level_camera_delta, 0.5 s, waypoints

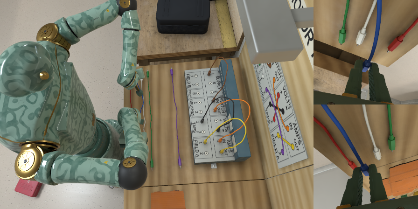R -172 1046 195, 4 80 -60, 100 -7 -3, 12. L -193 1041 612, -1 81 59, -98 11 -17, 12. Base. Camera 1109, -7 92 39, 100 8 0

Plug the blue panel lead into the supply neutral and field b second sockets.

R565401568547528475488 L607415481455465463488 B500500500
